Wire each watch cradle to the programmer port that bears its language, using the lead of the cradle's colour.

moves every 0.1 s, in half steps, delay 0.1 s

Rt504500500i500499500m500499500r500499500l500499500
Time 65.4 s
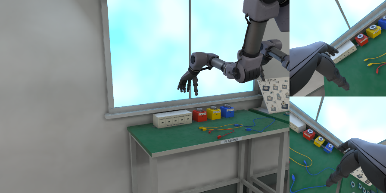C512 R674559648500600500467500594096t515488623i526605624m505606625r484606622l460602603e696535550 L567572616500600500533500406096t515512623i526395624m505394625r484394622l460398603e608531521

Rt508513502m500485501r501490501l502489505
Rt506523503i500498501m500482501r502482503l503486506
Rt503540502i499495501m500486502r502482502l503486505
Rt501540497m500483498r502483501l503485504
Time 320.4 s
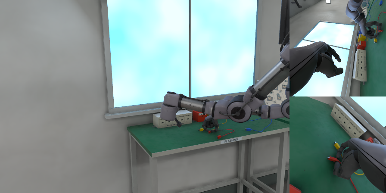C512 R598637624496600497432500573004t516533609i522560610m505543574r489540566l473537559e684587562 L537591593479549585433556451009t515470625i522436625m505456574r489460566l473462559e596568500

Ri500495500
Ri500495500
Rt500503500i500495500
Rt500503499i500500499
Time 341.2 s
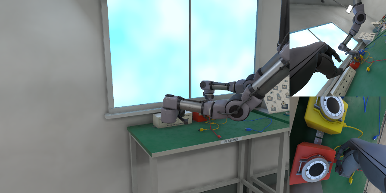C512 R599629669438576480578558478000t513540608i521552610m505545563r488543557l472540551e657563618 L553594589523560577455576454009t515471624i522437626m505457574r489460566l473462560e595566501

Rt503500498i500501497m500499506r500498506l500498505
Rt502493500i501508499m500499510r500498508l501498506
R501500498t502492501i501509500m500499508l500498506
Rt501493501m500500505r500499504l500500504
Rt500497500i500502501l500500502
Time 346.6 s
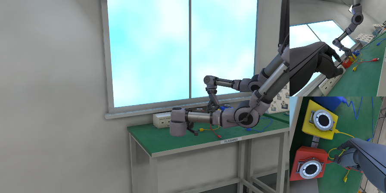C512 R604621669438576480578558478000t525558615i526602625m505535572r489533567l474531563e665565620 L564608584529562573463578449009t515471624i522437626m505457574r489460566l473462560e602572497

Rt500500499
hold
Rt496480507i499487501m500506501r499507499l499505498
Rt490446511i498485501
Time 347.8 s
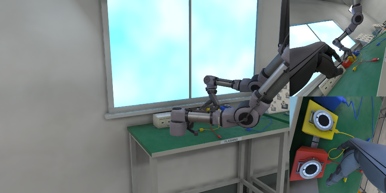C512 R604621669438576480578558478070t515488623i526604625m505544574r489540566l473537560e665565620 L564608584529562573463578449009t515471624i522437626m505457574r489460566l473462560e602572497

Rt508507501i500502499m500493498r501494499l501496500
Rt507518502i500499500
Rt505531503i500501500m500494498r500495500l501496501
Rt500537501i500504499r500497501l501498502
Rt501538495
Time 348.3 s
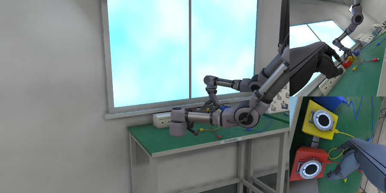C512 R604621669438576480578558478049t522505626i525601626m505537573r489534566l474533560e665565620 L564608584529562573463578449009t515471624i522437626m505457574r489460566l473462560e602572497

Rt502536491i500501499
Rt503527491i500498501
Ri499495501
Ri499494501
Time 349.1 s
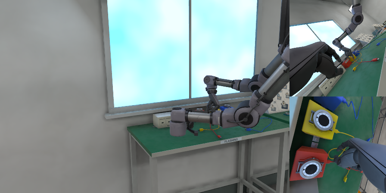C512 R604621669438576480578558478000t524557616i525597626m505536572r489532567l474532562e665565620 L564608584529562573463578449009t515471624i522437626m505457574r489460566l473462560e602572497

R506498499503498499500i499496500
R511496498507494500500t500501500i499495500
R522492496514488500500t500501499
R528488495520484499500
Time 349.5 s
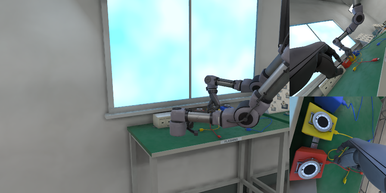C512 R606620669438576481579559482000t524557616i524589626m505536572r489532567l474532562e667565619 L564608584529562573463578449009t515471624i522437626m505457574r489460566l473462560e602572497

R536486493524480497500t500501499
R540488491528478497500t500501499
R543490490530476498500
R544490489530476498500t500499501
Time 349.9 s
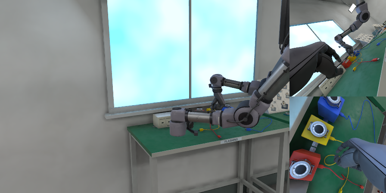C512 R613617668442580487581559505000t524559615i524588626m505536572r489532567l474532562e678570617 L564608584529561573463578449009t515471624i522437626m505457574r489460566l473462560e602572497

R543490490528476497500
R542492492528476497500
R542496492528476497500
R543498490528476497500
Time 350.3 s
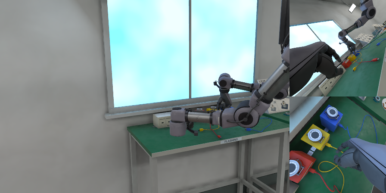C512 R622616666445583494579554531000t524557616i524588626m505536572r489532567l474532562e693572613 L564608584529561573463578449009t515471624i522437626m505457574r489460566l473462560e602572497

R544498491530476498500
R543498490529476500500
R543500490529476500500
R543504490528478497500
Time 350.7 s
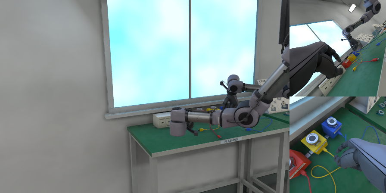C512 R631615664446584503572544554000t524558616i524588626m505536572r489532567l474532562e708572608 L564608584529562573463578449009t515471624i522437626m505457574r489460566l473462560e602572497

R543506490528478497500
R544506491530476498500
R544506491530476498500
R544508491530478498500
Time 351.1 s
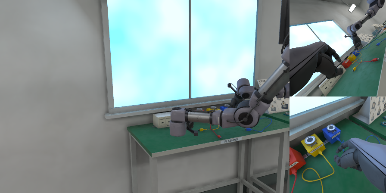C512 R640616663447584511561529573000t524557616i524588626m505536572r489532567l474532562e723568604 L564608584529562573463578449009t515471624i522437626m505457574r489460566l473462560e602572497

R543510490529478500500
R543512490529476500500
R542514492527478499500
R534512492523482498500
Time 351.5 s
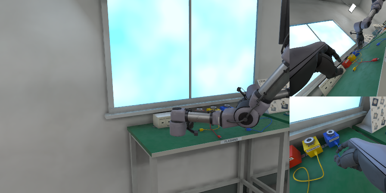C512 R649618661445581519548512587000t524557616i524588626m505536572r489532567l474532562e736562598 L564608584529562573463578449009t515471624i522437626m505457574r489460566l473462560e602572497

R526510493517486500500
R517506497510490499500
R508504498506496499500
hold
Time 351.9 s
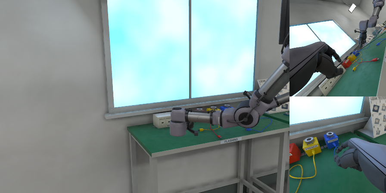C512 R654620660444579523540502592000t524557616i524588626m505536572r489532567l474532562e742558596 L564608584529562573463578449009t515471624i522437626m505457574r489460566l473462560e602572497

hold
hold
R501500503
B503505494
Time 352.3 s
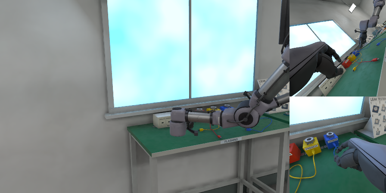C512 R654620660444579524540501592000t524557616i524588626m505536572r489532567l474532562e742558595 L564608584529562573463578449009t515471624i522437626m505457574r489460566l473462560e602572497

B508514484
B514524471
B520534460
B526543450
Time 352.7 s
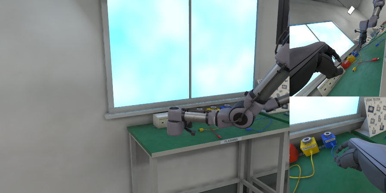C512 R656620657445579527545501589000t524557616i524588626m505536572r489532567l474532562e741558589 L562608586533561572461578451009t515471624i522437626m505457574r489460566l473462560e597573497

B531549443
B534554436
B536557432
B537558430
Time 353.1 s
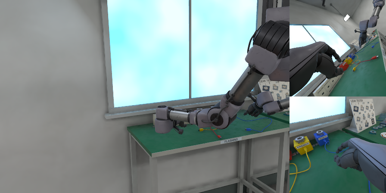C512 R660620644450579535559502580000t524557616i524588626m505536572r489532567l474532562e733558565 L555608590544562565453578459009t515471624i522437626m505457574r489460566l473462560e576572497

B538558430
B536555434
B532551440
B529546445
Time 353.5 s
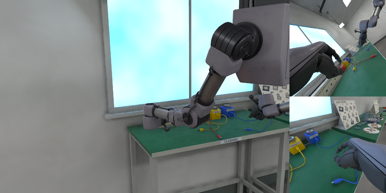C512 R662620630458579544574501567000t524557616i524588626m505536572r489532567l474532562e718558538 L548608597556562555446578469009t515471624i522437626m505457574r489460566l473462560e551572502

B523538455
B518530464
B512521476
B506510488
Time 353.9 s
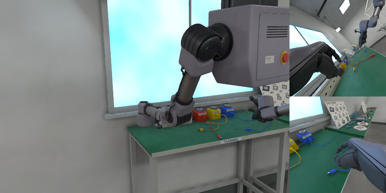C512 R661620621464579549582502557000t524557616i524588626m505536572r489532567l474532562e705558520 L545608602563562548442578476009t515471624i522437626m505457574r489460566l473462560e534572508

hold
hold
hold
hold
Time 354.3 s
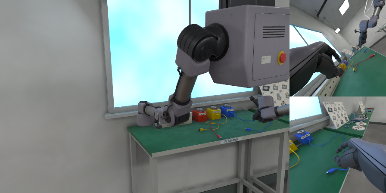C512 R662620620465579550583501556000t524557616i524588626m505536572r489532567l474532562e702558518 L545608603563561547442578476009t515471624i522437626m505457574r489460566l473462560e532572509

hold
hold
R502500500500496498500
R500500498500492494500
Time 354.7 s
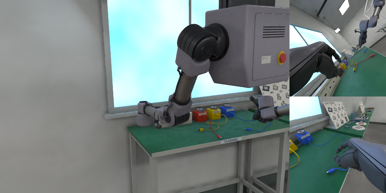C512 R662620620465579550583501556000t524557616i524588626m505536572r489532567l474532562e703558518 L545608603563562547442578476009t515471624i522437626m505457574r489460566l473462560e532572509

R502500496502488490500
R502502496502482486500
R504506494505476484500
R504508494505472482500
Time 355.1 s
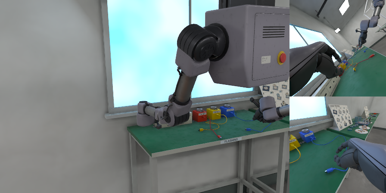C512 R662620619466581547576494565000t524557616i524588626m505536572r489532567l474532562e704556518 L545608603563562547442578476009t515471624i522437626m505457574r489460566l473462560e532572509

R504512494505470480500
R504514494505470478500
R504518494505472478500
R504522494503472480500
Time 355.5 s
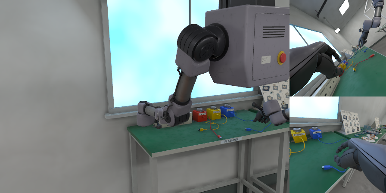C512 R663623618469585543559481578000t524557616i524588626m505536572r489532567l474532562e706553518 L545608603563562547442578476009t515471624i522437626m505457574r489460566l473462560e532572509

R504524494503474482500
R504522494503478484500
R502518496502482488500
R500512498502488494500
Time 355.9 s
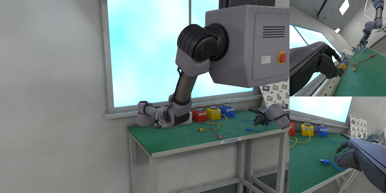C512 R664628616473588540542473587000t524557616i524588626m505536572r489532567l474532562e707552518 L545608603563562547442578476009t515471624i522437626m505457574r489460566l473462560e532572509

hold
hold
hold
R496504500506498498500
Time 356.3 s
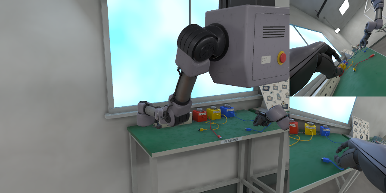C512 R664629616473588540538472588000t524557616i524588626m505536572r489532567l474532562e707552519 L545608603563562547442578476009t515471624i522437626m505457574r489460566l473462560e532572509

R490510500512496496500
R484520499520492493500
R480526499524490493500
R482528499520492495500
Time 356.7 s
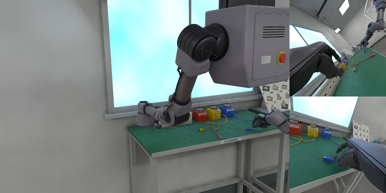C512 R662632617475584548533461586000t524557616i524588626m505536572r489532567l474532562e704556518 L545608603563562547442578476009t515471624i522437626m505457574r489460566l473462560e532572509

R486528502512496496500
R492524504
R496516506
R500510504
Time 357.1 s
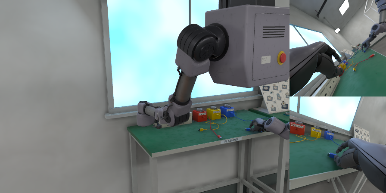C512 R660637617475580554530454583000t524557616i524588626m505536572r489532567l474532562e699562517 L545608603563562547442578476009t515471624i522437626m505457574r489460566l473462560e532572509

R502504504
hold
R500500502t500499501
hold
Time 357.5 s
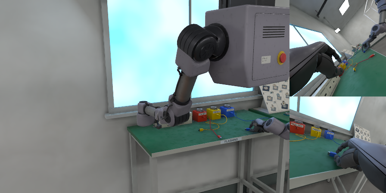C512 R660638618475581554530454583000t524558616i524588626m505536572r489532567l474532562e698563518 L545608603563562547442578476009t515471624i522437626m505457574r489460566l473462560e532572509

hold
Rt500498500i500494499
Ri499485500
Rt500497500i499487500
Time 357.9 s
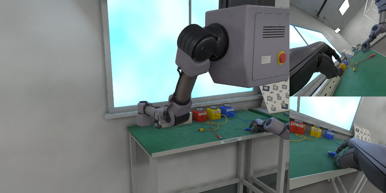C512 R660638618475581554530454583000t525557616i524584625m505536572r489532567l474532562e698563518 L545608603563562547442578476009t515471624i522437626m505457574r489460566l473462560e532572509

Rt500499501i499483498
Ri498483496
Rt499501502i498484496
Ri499484495
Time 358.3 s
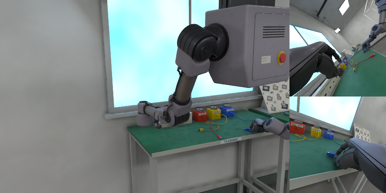C512 R660637618475581554530454583000t525556617i523570625m505536572r489532567l474532562e698563518 L545608603563561547442578476009t515471624i522437626m505457574r489460566l473462560e532572509

Rt499503500i499484495
Rt498503499
Rt498503498
Rt498503497
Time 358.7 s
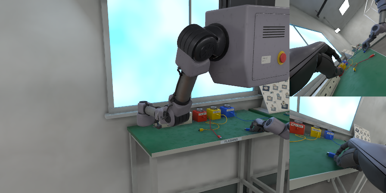C512 R660637618475580554530454583000t525557618i523570625m505536572r489532567l474532562e698562518 L545608603563562547442578476009t515471624i522437626m505457574r489460566l473462560e532572509

hold
hold
R500496498
R500488498
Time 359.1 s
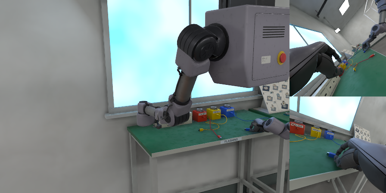C512 R660637618475580554530454583000t524556617i523569625m505536572r489532567l474532562e698563518 L545608603563562547442578476009t515471624i522437626m505457574r489460566l473462560e532572509

R500476500
R500468500
R500470500
R500478500
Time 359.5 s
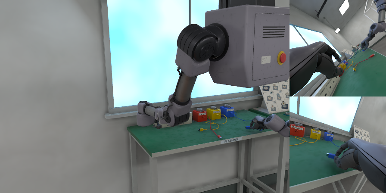C512 R660632618475581553530454584000t523554618i522568624m505536572r489532567l474532562e701560517 L545608603563561547442578476009t515471624i522437626m505457574r489460566l473462560e532573509

hold
hold
hold
hold
R496490508498502504500
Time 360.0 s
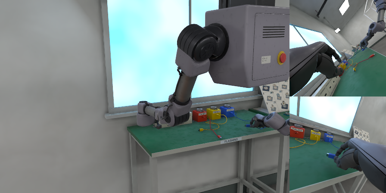C512 R660630618475581554530454583000t523554618i522568624m505536572r489532567l474532562e702558518 L545608603563562547442578476009t515471624i522437626m505457574r489460566l473462560e532572509

R487478516494504508500
R475460529488508514500
R463446539481514517500
R448438544475516521500
